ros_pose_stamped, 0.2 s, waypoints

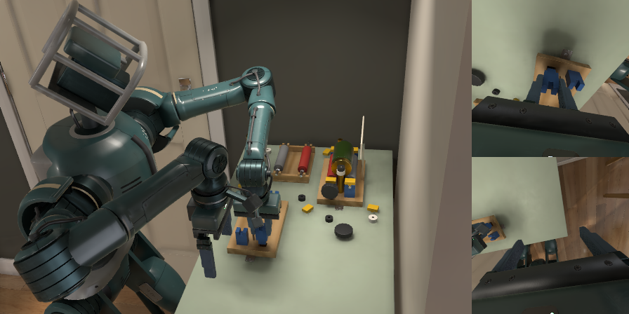R 363 -201 271, 0 -1 -100, 0 -100 1, 110. L 375 92 75, -1 20 -98, -100 -1 1, 29. Base. Camera 635 -919 957, -25 81 -53, 97 23 -9
right_pose: {position: {x: 0.3631, y: -0.2006, z: 0.2709}, orientation: {x: 1.000, y: 0.000, z: 0.000, w: 0.004}}
right_gripper: {position: 0.1100}
left_pose: {position: {x: 0.3750, y: 0.0917, z: 0.0755}, orientation: {x: -0.706, y: 0.701, z: 0.074, w: 0.069}}
left_gripper: {position: 0.0290}
base: {forward: 0.0000, left: 0.0000, turn_left: 0.000}

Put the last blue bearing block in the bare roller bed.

left_pose: {position: {x: 0.3748, y: 0.0912, z: 0.0688}, orientation: {x: -0.706, y: 0.701, z: 0.074, w: 0.069}}
left_gripper: {position: 0.0000}
base: {forward: -0.0002, left: 0.0001, turn_left: 0.000}
